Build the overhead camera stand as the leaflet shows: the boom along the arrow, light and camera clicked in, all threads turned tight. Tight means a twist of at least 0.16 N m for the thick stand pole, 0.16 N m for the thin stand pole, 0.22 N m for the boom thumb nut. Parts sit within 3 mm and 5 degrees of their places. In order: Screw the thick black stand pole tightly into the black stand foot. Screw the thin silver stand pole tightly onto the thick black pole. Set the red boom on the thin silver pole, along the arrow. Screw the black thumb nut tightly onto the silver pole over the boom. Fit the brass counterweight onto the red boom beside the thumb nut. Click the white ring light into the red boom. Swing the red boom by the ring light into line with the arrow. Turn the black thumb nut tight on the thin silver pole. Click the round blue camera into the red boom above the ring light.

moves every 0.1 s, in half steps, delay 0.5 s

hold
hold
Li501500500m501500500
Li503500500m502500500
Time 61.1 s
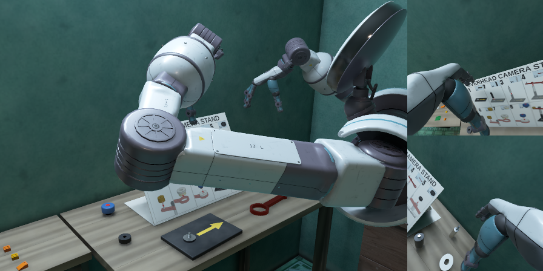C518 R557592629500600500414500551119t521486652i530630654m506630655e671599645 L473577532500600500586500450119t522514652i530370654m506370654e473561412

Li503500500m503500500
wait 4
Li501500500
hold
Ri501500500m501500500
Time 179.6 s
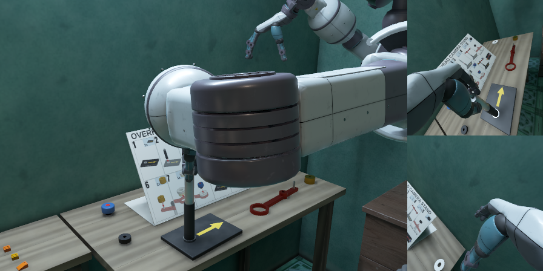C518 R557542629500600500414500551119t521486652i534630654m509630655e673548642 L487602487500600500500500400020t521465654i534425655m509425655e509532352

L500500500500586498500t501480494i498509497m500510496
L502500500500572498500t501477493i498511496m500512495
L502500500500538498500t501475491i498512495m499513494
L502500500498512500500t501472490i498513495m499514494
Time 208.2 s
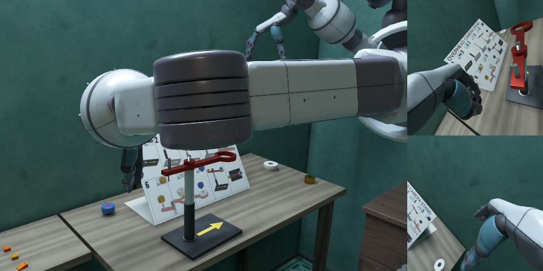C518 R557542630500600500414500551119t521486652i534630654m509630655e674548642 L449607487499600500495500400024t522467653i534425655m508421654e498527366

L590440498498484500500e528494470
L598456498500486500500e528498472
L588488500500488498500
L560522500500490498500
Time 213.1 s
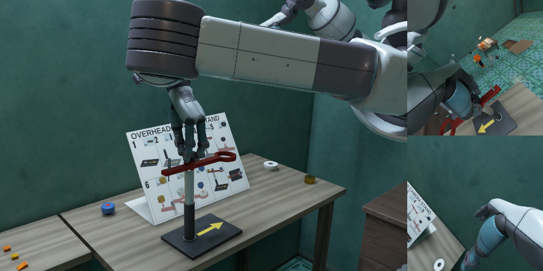C518 R557542630500600500414500551119t521486652i534630654m509630655e673548642 L486588485501600501442500582027t521469653i534424655m509418655e482513403

L502496502502382500500t501502500m500497499e542518398
L502498502502382498500t500499500m500501500
L502498500504384500500e560518386
L502500498504386500500m500502500
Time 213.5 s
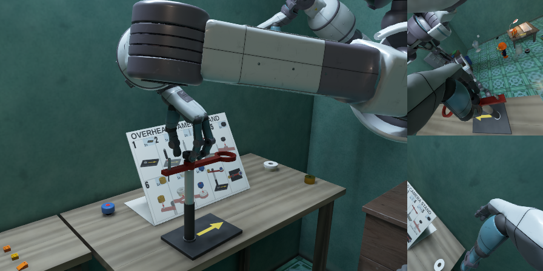C518 R557542629500600500414500551119t521486652i534630654m509630655e673548642 L486588485499600499407500536038t520473653i534418655m509412655e484514397

L502498500504390500500t500498500i500502500m500501500e566514400
L502496500504400500500t500495500i500506500m500504500
L502496500504410502500t500495500m500505500
L502500500504420502500t500496500i500506500
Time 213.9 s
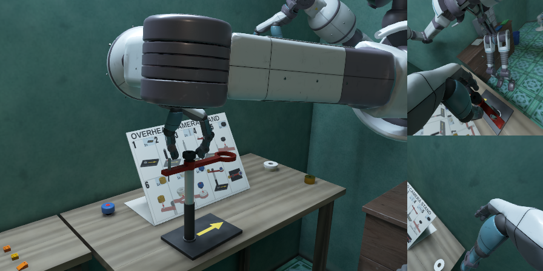C518 R557542630500600500414500551119t521486652i534630654m509630655e674548642 L486588486499600498410499456048t521476653i534408655m509407654e491518378

L500498502504426502500t500496500i500506500m500505500
L500498502504430500500t500496500i500506500m500505500e528506468
L500498502504436500500t500496500i499500500m500505500
L500498502502460502500t500496500m500505500
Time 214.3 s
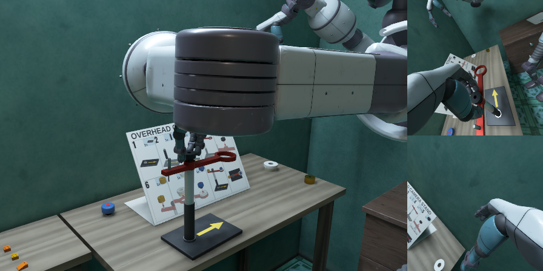C518 R557542629500600500414500551119t521486652i534630654m509630655e674548642 L486588486500600498463498407041t521473653i534412655m509410654e503521359

Lt500496500m500505500
Lt500498499i500504499m500501499
L500500500502500500500t501492498i500508498m500502498
Lt501486497i499510498m500505498
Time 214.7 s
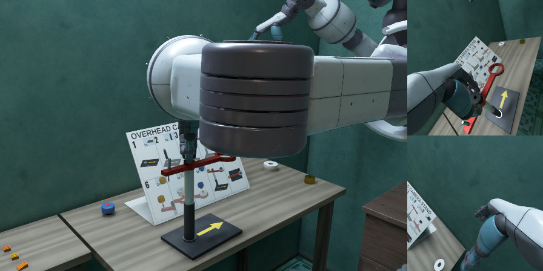C518 R557542629500600500414500551119t521486652i534630654m509630655e674548642 L487588486501600499514499401031t522468653i534417655m509416654e511523351

Lt501487497
L500500500500504500500t501490497i499507498m500503499
L500500500500528500500
L498500500498552500500i499507498
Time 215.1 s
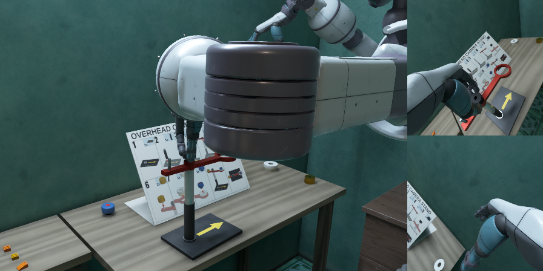C518 R557542629500600500414500551119t521486652i534630654m509630655e674547642 L486588486500600500526500403028t522467653i534417655m509419654e512523349

Re500500502 L498500502500568500500e476486526
L498500502500574498500t501489498i499508498m500504499
L498500500500580498500t501487497i499509498
L498500500498584498500t501485497i499510498m500505499
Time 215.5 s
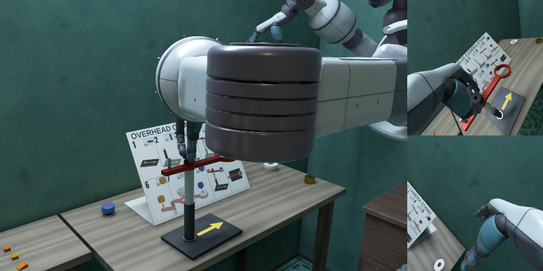C518 R557542629500600500414500551119t521486652i534630654m509630655e674547642 L487588486500600500523500403026t522465653i534417655m509420654e512524349

L500500502498594498500m500505498e444482574
Re498508500 L500500502498604500500
L500500502498614500500e434482606
L500500500496620500500e436486614
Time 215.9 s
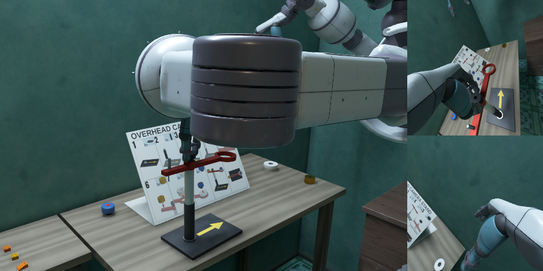C518 R557542629500600500414500551119t521486652i534630654m509630655e674547642 L486588486500600500475500403026t522465653i534417655m509420654e508522353

L500500500496622500500e442478620
L500500500496624500500t501489497i498509498
L500500498496624500500t501495499i499504499m500502499e460486606
L500500498496620500500t501500500i500499500m500499500e470484594
